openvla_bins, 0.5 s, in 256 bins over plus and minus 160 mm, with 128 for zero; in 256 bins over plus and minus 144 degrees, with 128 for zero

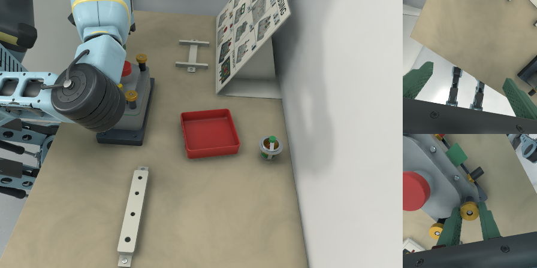R -219 -206 879, -4 66 75, -89 -37 27, 27. L -237 -478 983, -5 66 75, 33 71 -61, 110. Base. Camera 661, 5 -66 -75

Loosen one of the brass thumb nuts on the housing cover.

128 128 128 127 150 153 97 128 128 128 128 128 128 255 128 128 128
